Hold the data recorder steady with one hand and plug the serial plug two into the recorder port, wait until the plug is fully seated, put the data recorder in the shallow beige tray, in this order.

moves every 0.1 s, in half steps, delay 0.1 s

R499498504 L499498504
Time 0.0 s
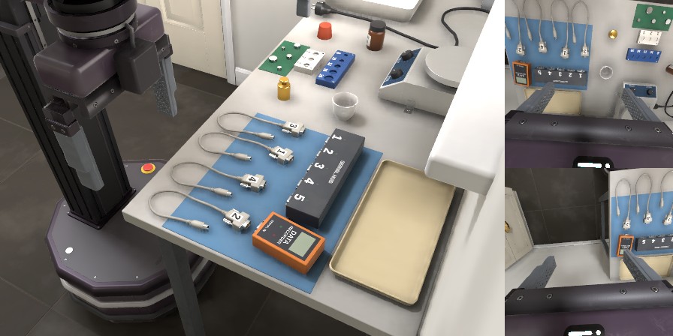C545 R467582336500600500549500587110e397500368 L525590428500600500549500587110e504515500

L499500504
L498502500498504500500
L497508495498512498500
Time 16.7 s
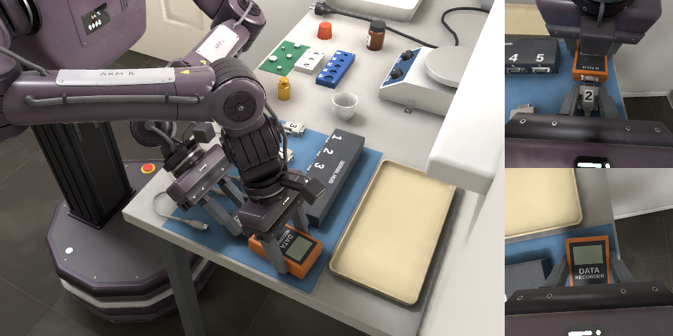C545 R511659353528594481442500419059e420579356 L493656367566559452441500419030e489623472

hold
L500498500
L502498498502500500500
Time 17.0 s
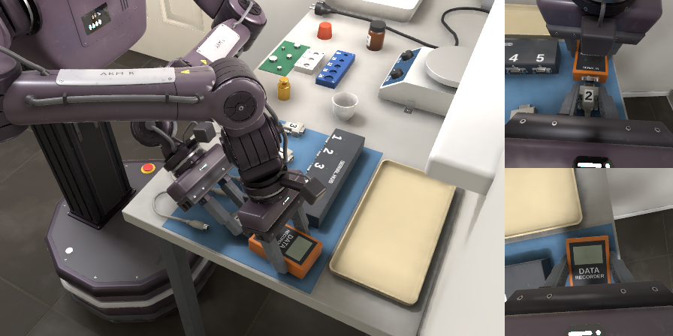C545 R511659353528594481442500419059e420579356 L493656367566559452441500419030e489622472

L502496498
L502498500
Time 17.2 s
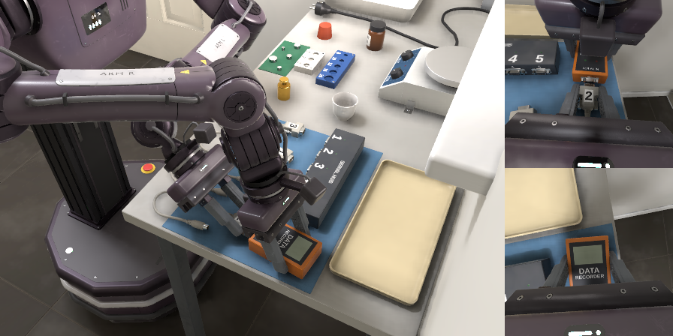C545 R511659353528594481442500419059e420579356 L493656366565559453441500419030e489622471

L502498498
L504498499
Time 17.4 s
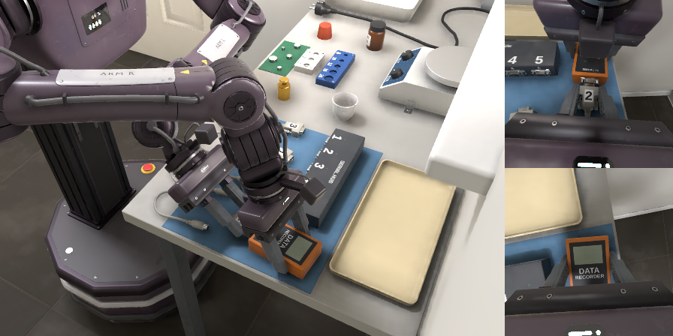C545 R511659353528594481442500419059e420579356 L494656366565559453441501419030e489622471

R499498504 L507498497
L509498498
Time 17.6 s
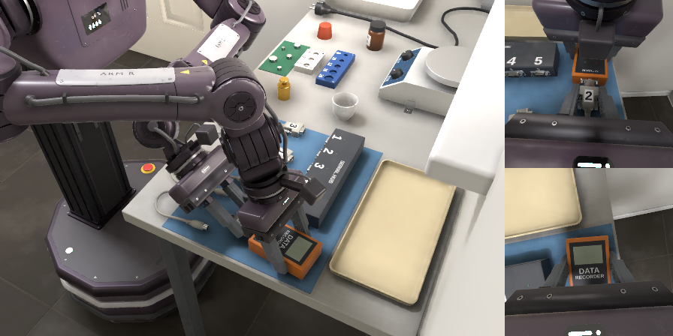C545 R511659353528594480442500419059e420579356 L494656366565559453441501419030e489622471

R497498505500500500500 L509498498
R494498509 L511498496
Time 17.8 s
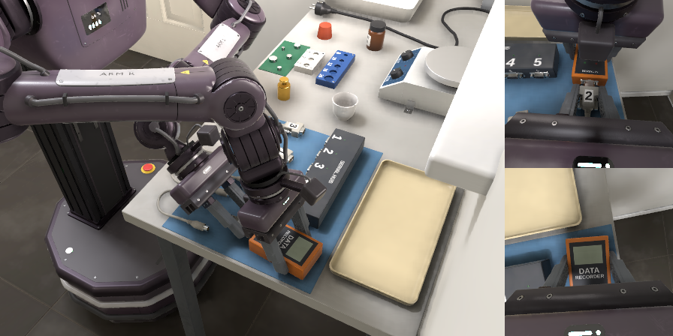C545 R511659353528594480442500419059e420579356 L494656365565560453441501419030e489621471

L513498495
R492500511 L514498493
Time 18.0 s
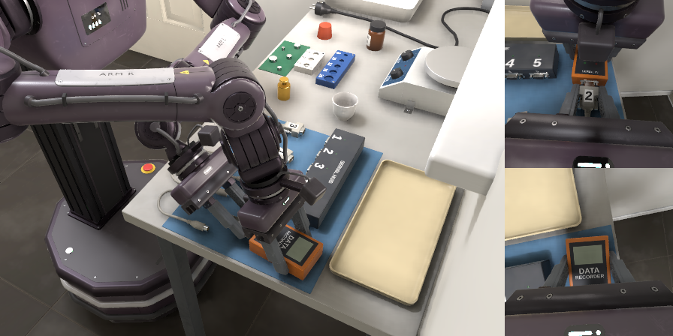C545 R511658353528594480442500419059e420579356 L495656365565560453441501419030e489621471

R489500512 L516498493
R487500516 L516498493
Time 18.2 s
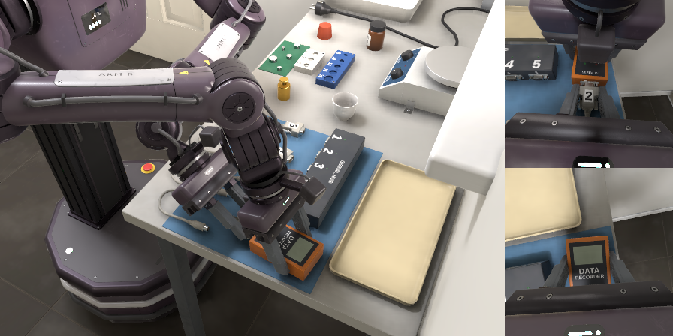C545 R512658352529593479442500419059e420579356 L495656364565560453441501419030e489621470

hold
L515498497
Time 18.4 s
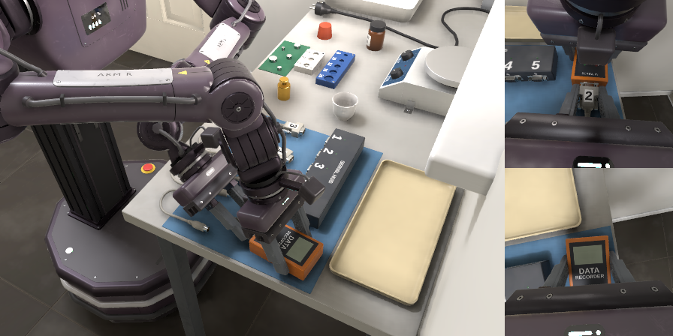C545 R512658352529593479442500419059e420579355 L496656364565560453441501419030e489620470

hold
L513498497
R491500514 L508498500
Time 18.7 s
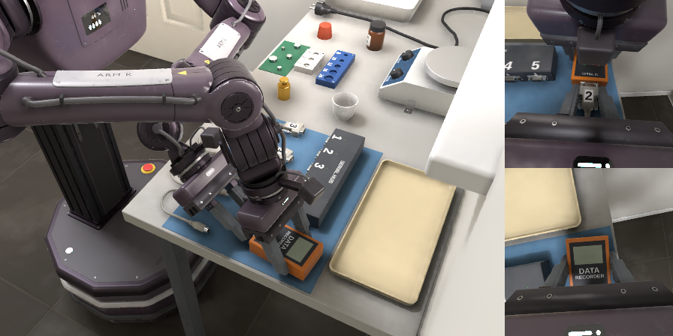C545 R512658352529593479442500419059e420579355 L496656364565560453441501419030e489620470

R493500513 L503498505
R494500511 L501498506
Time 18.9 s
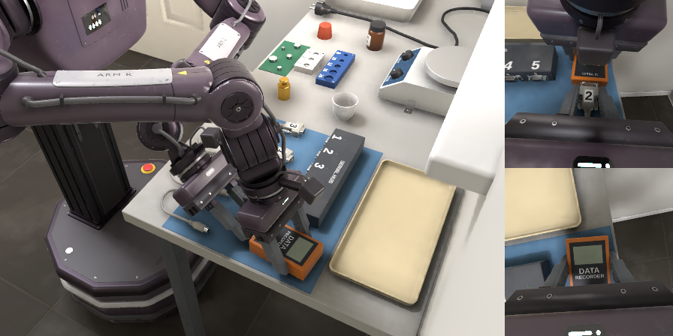C545 R511658353529593479442500419059e420579355 L496656364565560453441501419030e489621470

R496500507 L496498507498500498500
L494498507
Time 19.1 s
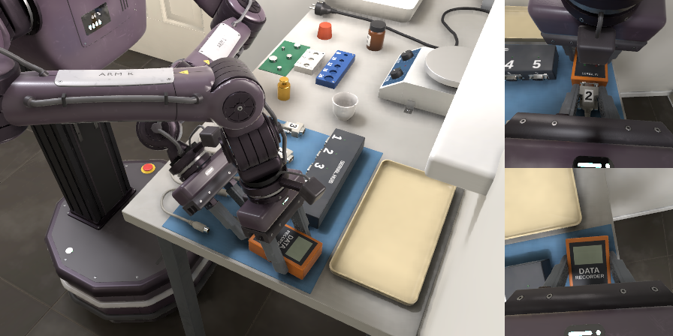C545 R511658353528594480442500419059e420579356 L495656365565560453441501419030e489621471

R500498502
hold
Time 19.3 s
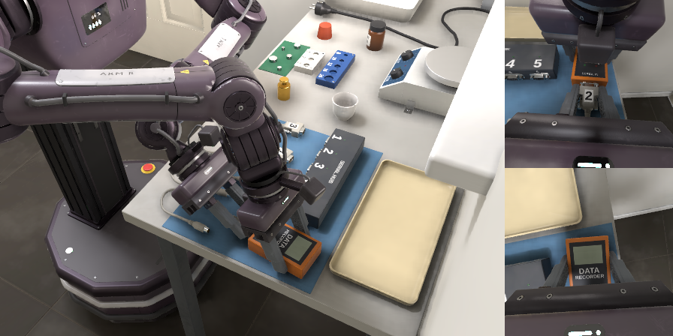C545 R511659353528594480442500419059e420579356 L495656365566559453441501419030e489621471

hold
R502498500500500500515 L497498505500500500515
R502498500500500500512 L497498505500500500514
hold
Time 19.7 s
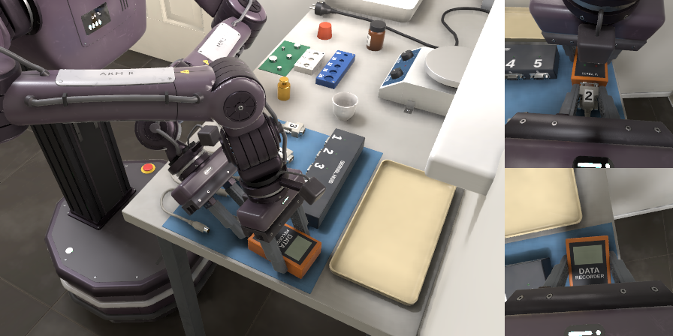C545 R511659354527594481442500419059e420579356 L495656365566559453441501419030e490621471

hold
R500498502
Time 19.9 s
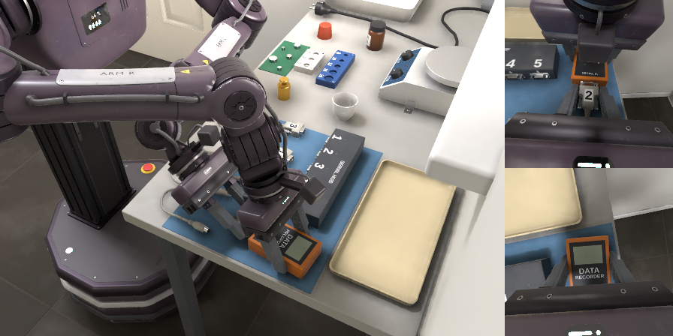C545 R511659353528594480442500419059e421579356 L495656365566559453441501419041e490621471

L498498502
L495492503
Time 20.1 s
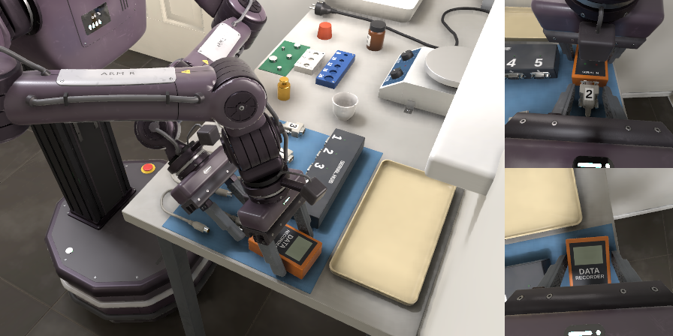C545 R511659353528594480442500419071e421579356 L495656365566559453441501419044e489621471

L490484508
L486470520
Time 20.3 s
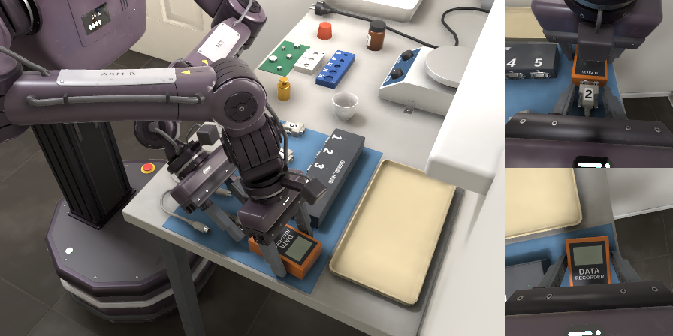C545 R511659353528594481442500419071e421579356 L494655365566559453441501419044e489621471

L483456531496502497500
R497496504496500497500 L494450550494506491504
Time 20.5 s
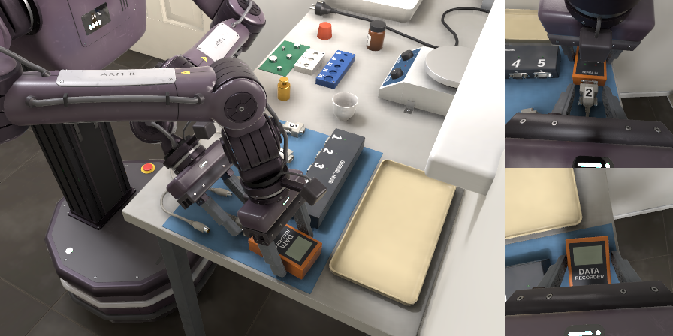C545 R511659353528594481442500419071e421579356 L493653367566559453441501419044e489623472

R497496505493500493500 L514452570489510483500
R495496505489500485500 L530456584484512478508
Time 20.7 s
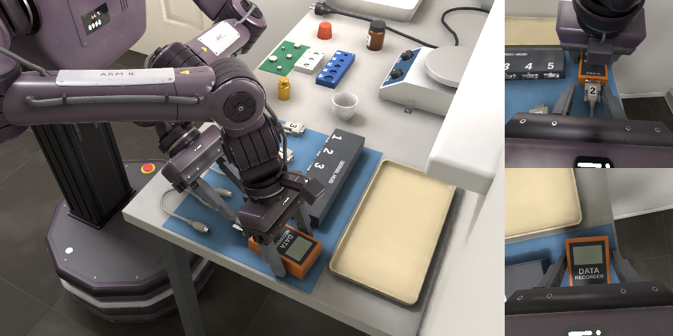C545 R511659353528594480442500419071e420579356 L492647372566556450439501421044e490626475

R491496504484500478500 L537460589483514476500
R489496506481500474500 L535462587484516476506
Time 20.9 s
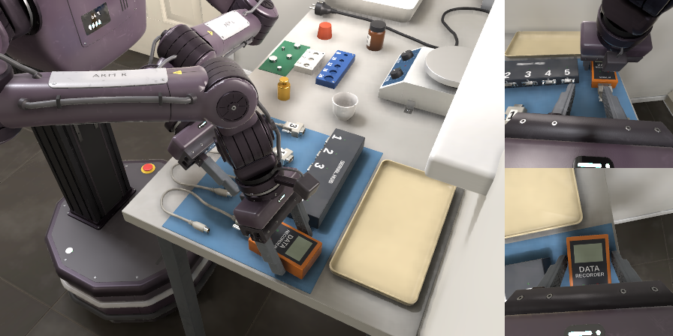C545 R511658354533591476442500419071e417579354 L495642381568547443435501424049e498624485

R489496506481500474500 L530466580486514479500
R491498506483500476500e471506492 L528472571489510483500e547358567
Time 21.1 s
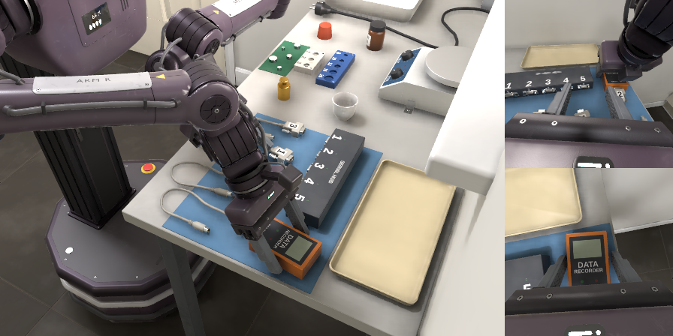C545 R510658354542586470442499419071e412580352 L499638390568537436431503428055e508612495

R493500507483500476500 L524480554492508488500e523374548
R494498509483500474500 L517486536495506493500e505402524
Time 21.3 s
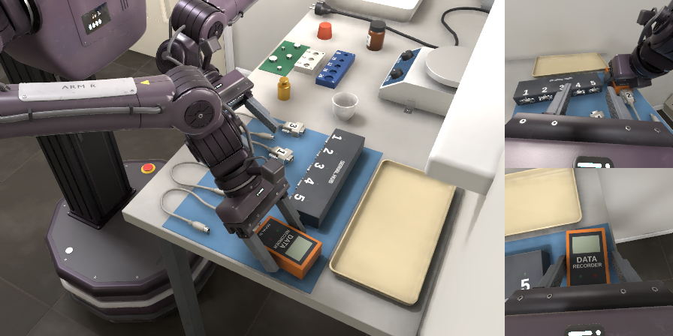C545 R509658354549579464442499419071e409581350 L502635398567529432428504431055e514597502

R493498507486500479500 L510492519497502495500e500448508
R493498503491500486500 L503498507e500486502
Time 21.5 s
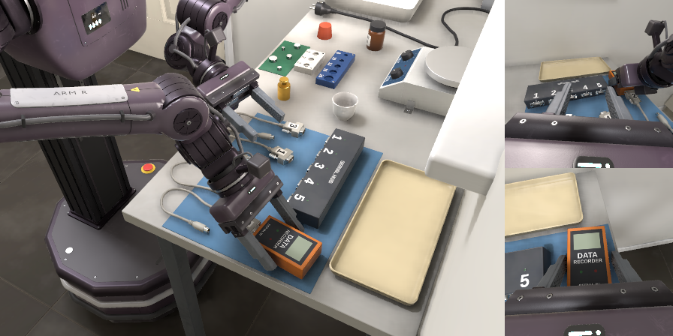C545 R508658355557571459442500419071e406582349 L504634402566525430426505432055e514585505

hold
hold
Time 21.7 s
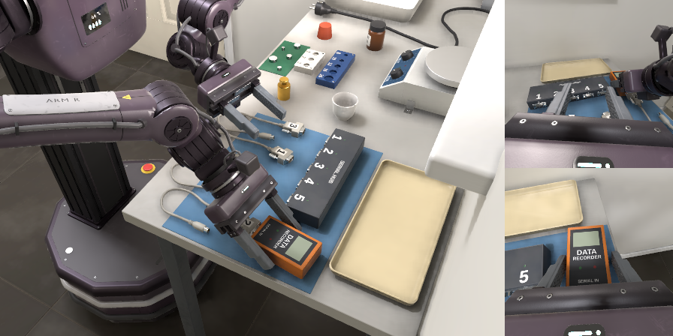C545 R507658356561566456442500419071e404583349 L504634402567524429426505432055e514584506

R499498504498500500500
R499498504498500500460
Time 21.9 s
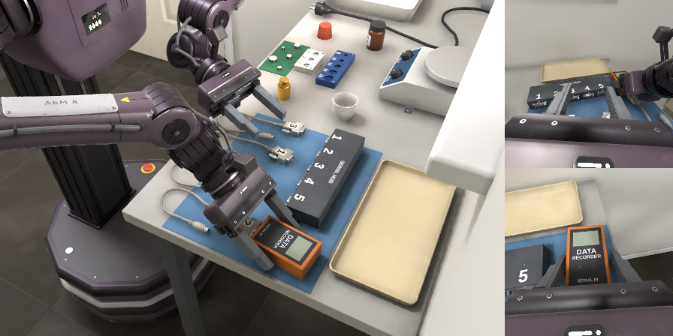C545 R507658355561566456442500419071e403583349 L504634402567524430427505432055e514584506

R500498502500500500460
R500496502500500500460
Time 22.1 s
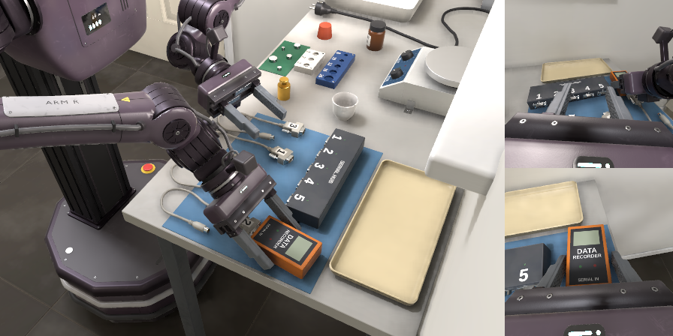C545 R507658356561566456442500419071e404583349 L504634403567524430427505432055e514584506

R500496502500500500460
R500498502500500500490
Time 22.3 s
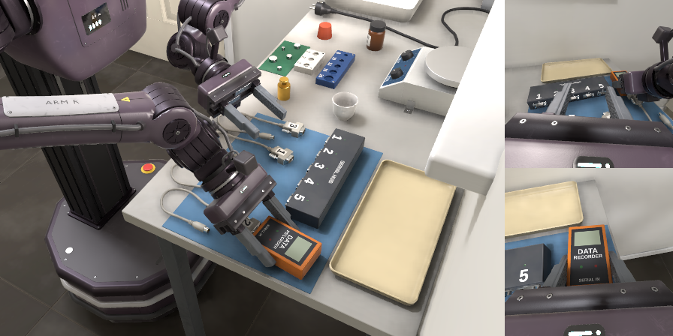C545 R507658356561566456442500419059e404583349 L504634402567524430427505432055e514584506

R500498502500500500490
R500498502500500500490
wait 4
R500488502
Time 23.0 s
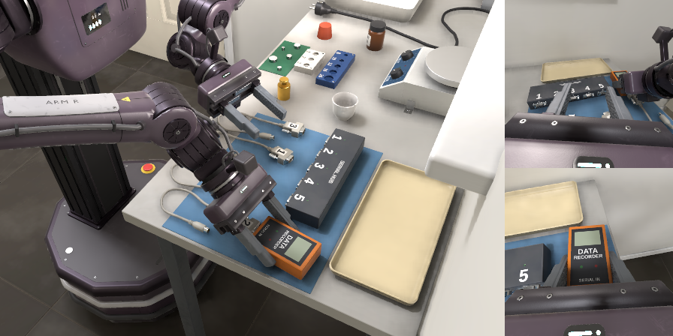C545 R507658356561566456441500419059e404583349 L504634402567525430427505432055e514584506

R502476502
R511460506
